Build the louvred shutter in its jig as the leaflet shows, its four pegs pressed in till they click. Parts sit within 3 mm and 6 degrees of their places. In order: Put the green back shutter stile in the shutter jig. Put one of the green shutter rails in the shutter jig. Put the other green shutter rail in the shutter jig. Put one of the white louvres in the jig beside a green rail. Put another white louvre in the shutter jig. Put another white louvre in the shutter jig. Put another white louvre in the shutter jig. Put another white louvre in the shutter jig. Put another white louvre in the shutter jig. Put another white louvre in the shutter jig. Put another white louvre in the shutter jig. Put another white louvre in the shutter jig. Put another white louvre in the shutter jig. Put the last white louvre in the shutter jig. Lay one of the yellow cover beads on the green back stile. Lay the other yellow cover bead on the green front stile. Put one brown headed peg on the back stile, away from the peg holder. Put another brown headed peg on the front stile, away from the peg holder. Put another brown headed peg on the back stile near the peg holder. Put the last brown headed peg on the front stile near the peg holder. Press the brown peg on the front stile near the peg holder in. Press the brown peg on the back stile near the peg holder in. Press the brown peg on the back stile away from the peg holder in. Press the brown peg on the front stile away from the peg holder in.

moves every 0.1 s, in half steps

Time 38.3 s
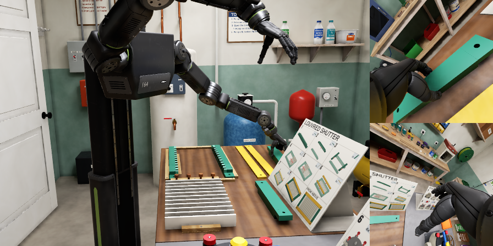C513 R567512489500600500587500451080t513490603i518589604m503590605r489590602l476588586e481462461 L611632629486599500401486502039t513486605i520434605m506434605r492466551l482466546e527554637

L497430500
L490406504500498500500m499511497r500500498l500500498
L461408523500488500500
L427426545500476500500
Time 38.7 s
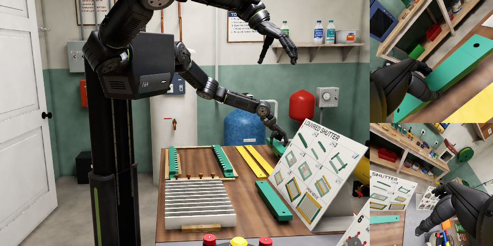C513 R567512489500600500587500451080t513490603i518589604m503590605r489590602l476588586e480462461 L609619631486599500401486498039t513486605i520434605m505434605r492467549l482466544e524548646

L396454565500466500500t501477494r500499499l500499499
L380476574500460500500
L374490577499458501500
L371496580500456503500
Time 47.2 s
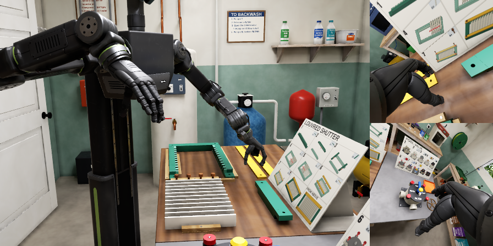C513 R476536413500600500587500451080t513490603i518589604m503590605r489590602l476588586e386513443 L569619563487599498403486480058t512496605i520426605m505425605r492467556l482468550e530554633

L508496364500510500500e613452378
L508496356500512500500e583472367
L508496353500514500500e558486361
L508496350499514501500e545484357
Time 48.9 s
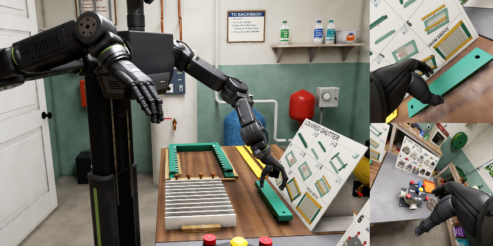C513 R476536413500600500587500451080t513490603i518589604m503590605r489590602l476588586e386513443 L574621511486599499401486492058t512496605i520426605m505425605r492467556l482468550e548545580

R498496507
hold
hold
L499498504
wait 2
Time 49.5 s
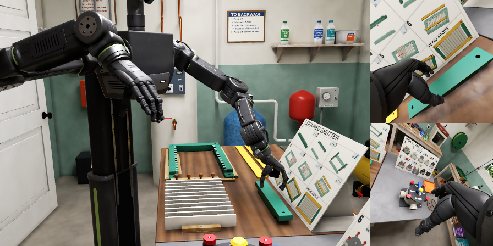C513 R476536413500600500587500451080t513490603i518589604m503590605r489590602l476588586e386513443 L574621511486599499401486493058t512496605i520426605m505425605r492467556l482468550e548545580

L500516503
L500534500
L500550500
L500554500
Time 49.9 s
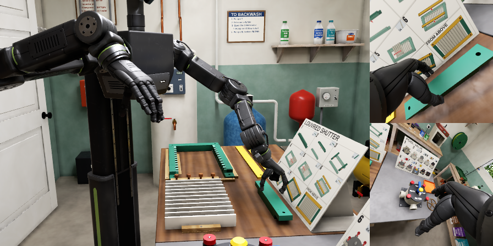C513 R476536413500600500587500451080t513490603i518589604m503590605r489590602l476588586e386513443 L574625511486599499401486493058t512496605i520426605m505425605r492467556l482468550e547547579

L499550501
L500540503
hold
L499510504
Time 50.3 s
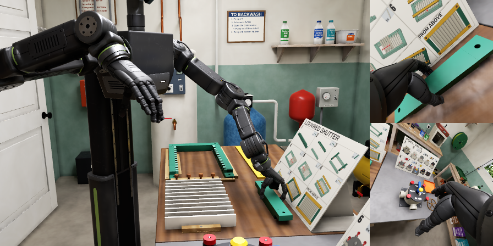C513 R476536413500600500587500451080t513490603i518589604m503590605r489590602l476588586e386513443 L574632511486599500401486493058t512496605i520426605m505425605r492467556l482468550e544550576

hold
hold
hold
Lt500495500i500506500m500506500
Lt500489500i500511500m500511500
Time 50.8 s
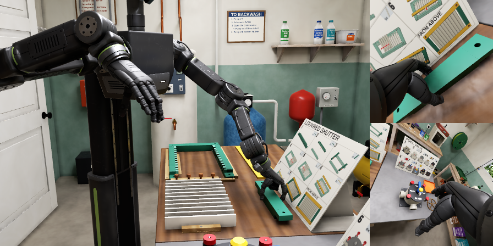C513 R476536413500600500587500451080t513490603i518589604m503590605r489590602l476588586e386513443 L574633511486599499401486493053t512494605i520428605m505428605r492467556l482468550e543550576

Lt500488500i500511500m500511500
Lt500494500i500502500m500502500r500500499l500499500
Lt501489498i499504499m500504498r500500498l500499499
Lt502480496i499508499m500507498r500500497l501500498
L500492503t502480496i499510499m500509498l501500498
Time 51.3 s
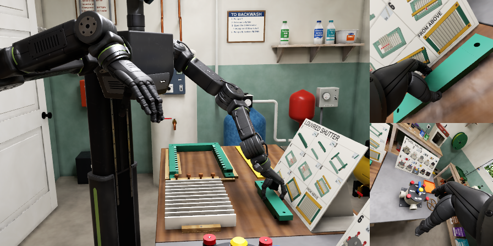C513 R476536413500600500587500451080t513490603i518589604m503590605r489590602l476588586e386513443 L574633511486599499401486493040t513486604i520434605m505434605r492467553l483467548e543550576

L500476503t501478495i499513498m500513497r500500497l501500498
L500450503i499514498l500500498e522476515
L500420503r500500498l500500498e534462523
L490408513500508500500m499512497r500500498l500500498
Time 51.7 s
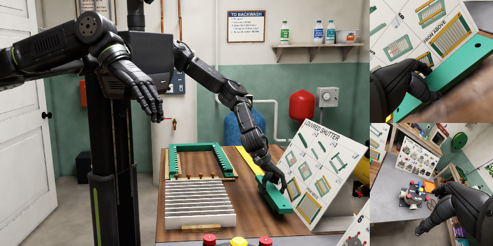C513 R476536413500600500587500451080t513490603i518589604m503590605r489590602l476588586e386513443 L574625511487599499401486493039t513486604i520435605m506435605r492467551l483467546e546547578

L471414531500520500500
L451438550500534500500t502477495i499512498r500500498l500499498
L438466565500544500500
L432484571501550501500e514480589
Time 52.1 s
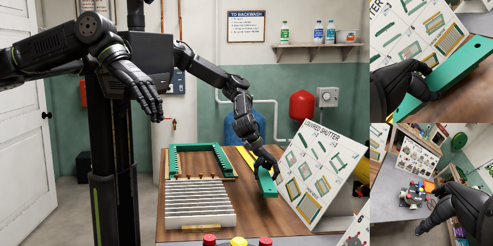C513 R476536413500600500587500451080t513490603i518589604m503590605r489590602l476588586e386513443 L567615518487599501401487511039t513487604i520435605m505435605r492467549l482466544e551542590

L431496572500552503500r499499499l500499499e510480585
L431498572500552503500
L429500574501552501500
L429498574501552501500
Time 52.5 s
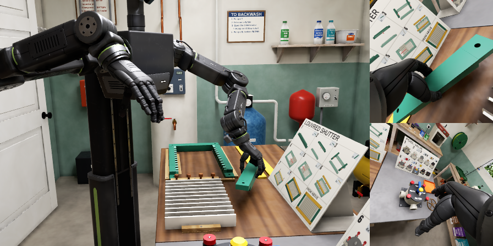C513 R476536413500600500587500451080t513490603i518589604m503590605r489590602l476588586e386513443 L556615529488599505409487539039t513487605i520435605m505435605r491466548l482465543e553539604

L429500574500552500500t501477495r500499499
L428500572499552501500e492478575
L428500572499550501500e490476571
L429498571501550501500
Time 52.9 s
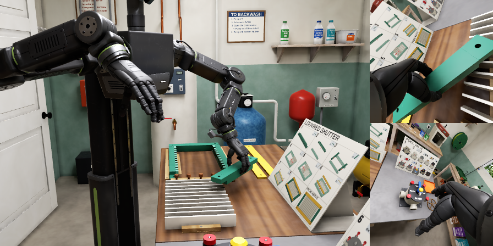C513 R476536413500600500587500451080t513490603i518589604m503590605r489590602l476588586e386513443 L546615540490599508422487561039t512487604i520435605m505435605r492465547l482465543e551536617

L431498572501550501500
L431498572501552501500
L431498572500552500500
L429498571500552500500
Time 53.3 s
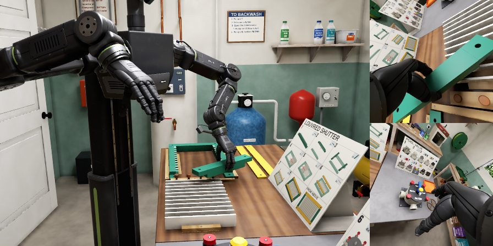C513 R476536413500600500587500451080t513490603i518589604m503590605r489590602l476588586e386513443 L534615552493599511445487582039t512487604i520435605m505435605r492465547l482465543e548532628

L429498571500550500500e478472558
L428500572500550503500e478470552
L429500571500550503500
L429502571501550501500
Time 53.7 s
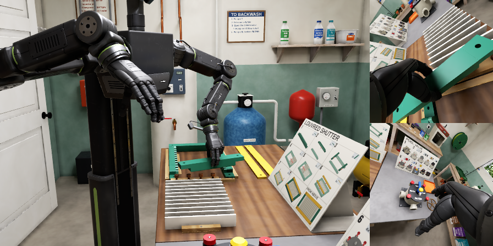C513 R476536413500600500587500451080t513490603i518589604m503590605r489590602l476588586e386513443 L524615562496599513467487594039t512487604i520435605m505435605r492465547l482465543e544528637

L432508568500550500500
L444522557500540500500e473498535
L463540539500528500500
L481542521
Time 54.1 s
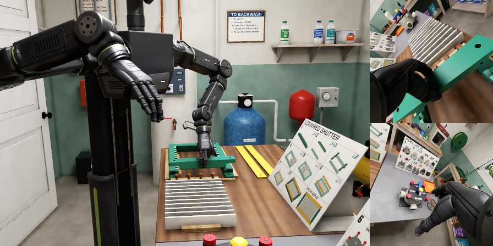C513 R476536413500600500587500451080t513490603i518589604m503590605r489590602l476588586e386513443 L515619572500599513491487599039t512487604i520435605m505435605r492465547l482465543e540527644

L493530510
hold
hold
hold
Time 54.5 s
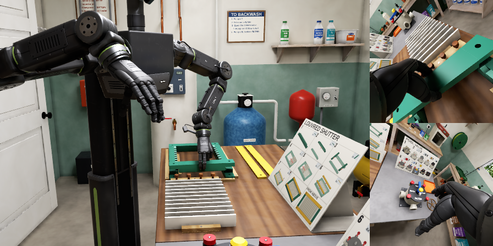C513 R476536413500600500587500451080t513490603i518589604m503590605r489590602l476588586e386513443 L514622573500599514493486599039t512487604i520435605m505435605r492465547l482465543e540529643

hold
L500500500
L500506497499500501500
L500510497
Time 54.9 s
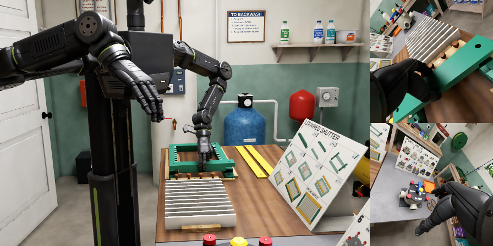C513 R476536413500600500587500451080t513490603i518589604m503590605r489590602l476588586e386513443 L514623573499599513493487599039t512487604i520435605m505435605r492465547l482465543e540529643

L500512497
L500512497499500501500
L499512499
L499514501
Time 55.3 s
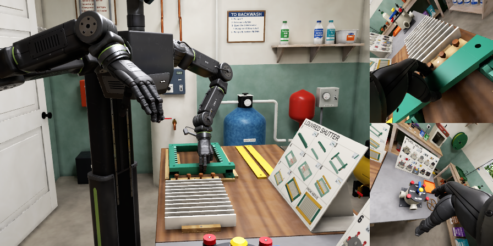C513 R476536413500600500587500451080t513490603i518589604m503590605r489590602l476588586e386513443 L514625572499599513493487599039t512487604i520435605m505435605r492465547l482465543e540531642

L499514501
L499514501
L499514501
L499512501
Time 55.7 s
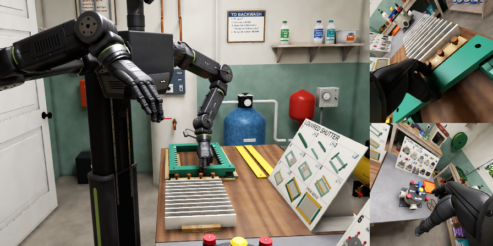C513 R476536413500600500587500451080t513490603i518589604m503590605r489590602l476588586e386513443 L514628572498599513493487599039t512487604i520435605m505435605r492465547l482465543e540532641

L499512501
L499512504
L500512506
L499514504
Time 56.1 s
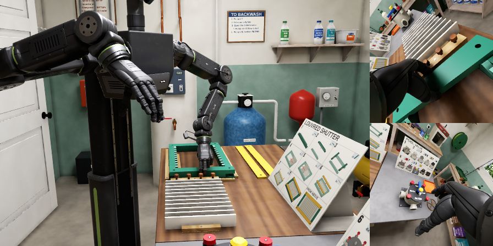C513 R476536413500600500587500451080t513490603i518589604m503590605r489590602l476588586e386513443 L514630572498599513493487599039t512487604i520435605m505435605r492465547l482465543e540534640

L499514504
L499514501
L499512501
L499508501
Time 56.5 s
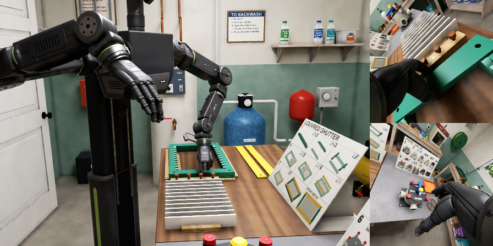C513 R476536413500600500587500451080t513490603i518589604m503590605r489590602l476588586e386513443 L514632572498599513493487599039t512486604i520435605m505435605r492465547l482465543e539535640

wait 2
L499500501
hold
Lt503477494r500499500
hold
Lt502481496i499510498m500509498
Lt501493499i500504499m500504499
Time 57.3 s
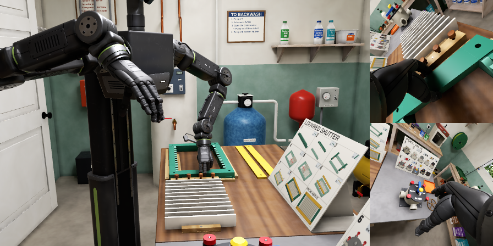C513 R476536413500600500587500451080t513490603i518589604m503590605r489590602l476588586e386513443 L514633572498599512493487599039t512487604i520435605m505435605r492464547l482465543e539536639

Lt500501500i500499500m500499500r500501500
Lt500501500
Lt500501500i500498500m500498500
Lt500502500i500498500m500497500
Lt500505500i500495500m500494500r500500501l500500501
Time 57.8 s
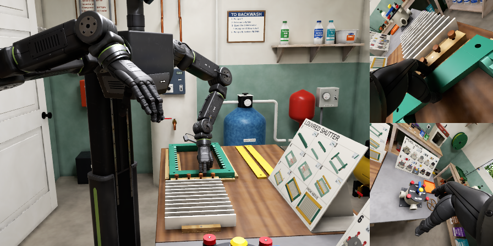C513 R476536413500600500587500451080t513490603i518589604m503590605r489590602l476588586e386513443 L514633573498599512493487599044t512490604i520432605m505433605r492465547l482465543e539536639

Lt500508500i500490500m500489500r500501503l500500502
Lt500506500i500489500m500488500l500501502
Li500490499m500487499r500501505l500502505
Li500492499m500487499r500500504
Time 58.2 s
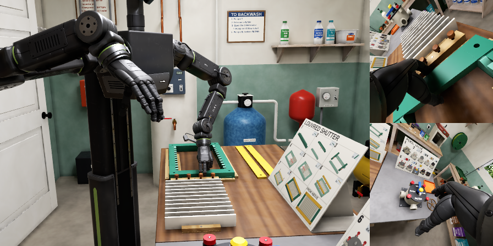C513 R476536414500600500587500451080t513490603i518589604m503590605r489590602l476588586e386513443 L514632573498599512493488599057t512496604i520424605m505429605r492467552l482467547e539535640

L500502497500500500500l500500503
L500500494m500487499r500500503l500500501
L500488494i500498500m500487499r500500502l501500501
L500474494i500499500m500486499
L500454494i500503500
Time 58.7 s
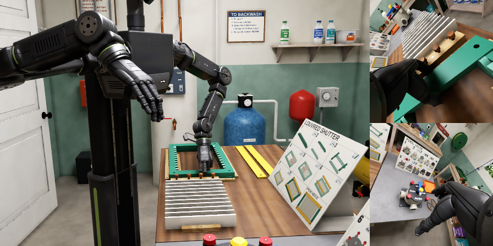C513 R476536414500600500587500451080t513490603i518589604m503590605r489590602l476588586e386513443 L514631573498599512493488599061t512496604i520420605m505426605r492466555l482467549e539535640

L499440496i500505500m500487499l500500501
L499442499m500496500
L497450503i500503501m500507501
L497468503m500510501
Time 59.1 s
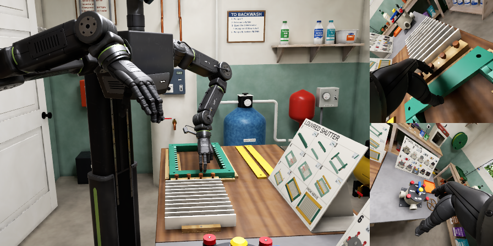C513 R476536413500600500587500451080t513490603i518589604m503590605r489590602l476588586e386513443 L514622572498599512493487599064t512496604i520425605m505416604r492466555l482467550e539529643

Lm500509501
Lm500505500
hold
Lm500501500
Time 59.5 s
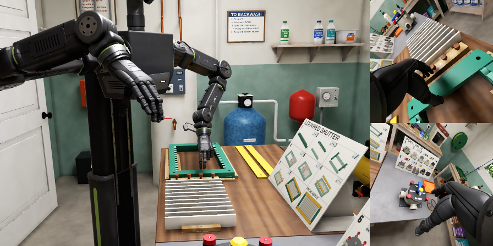C513 R476536413500600500587500451080t513490603i518589604m503590605r489590602l476588586e386513443 L514620573498599512493487599059t512497604i520426606m505425605r492466555l482467550e539528644

hold
L499496493t500495500i500503500m500505500
L499490473t500489500i500509500m500510500e517506478
L497486442497500500500t500488500i500510500m500512500e528518457
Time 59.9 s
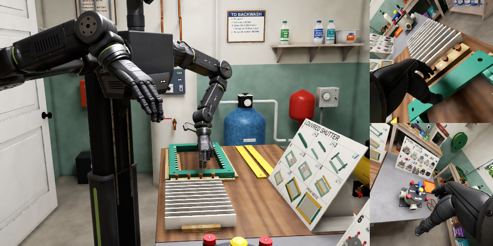C513 R476536413500600500587500451080t513490603i518589604m503590605r489590602l476588586e386513443 L514619570498599512493488599046t512490605i520431606m505432605r492466555l482467550e540528643

L495488411493500498500t500489500i500511500m500512500e537534431
L492492385490500498500t500490500i500512500m500512500
L492494371490500498500t500490500m500507500
L491494364489500500500t500495500i500507500m500505500
